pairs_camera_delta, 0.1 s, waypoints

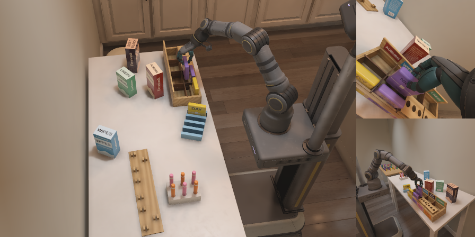R 36 -279 1834, -1 64 76, -99 11 -10, 16, tips 13 24 104, 18 52 106, 3 52 105. Base. Camera 1373, 1 -65 -76

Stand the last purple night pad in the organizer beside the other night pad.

position x=+0 y=+5 z=+4 grip=-14 thumb thumb_x=+1 thumb_y=+11 thumb_z=-3 index index_x=+0 index_y=-8 index_z=-2 middle middle_x=+0 middle_y=-4 middle_z=-1 | base forward=-1 left=+1 turn_left=+0.0
